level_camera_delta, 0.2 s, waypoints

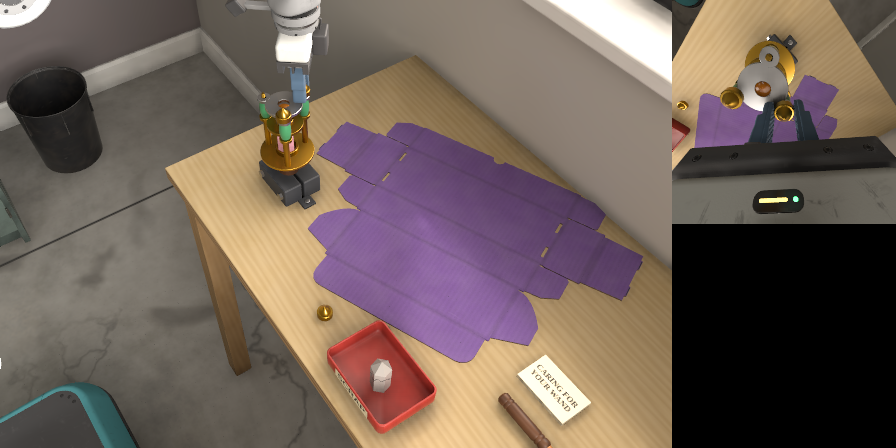R -61 724 852, 1 100 0, 10 0 99, 23. Camera 926, -1 78 62, 100 1 0

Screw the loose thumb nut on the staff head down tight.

R500500499501561501493
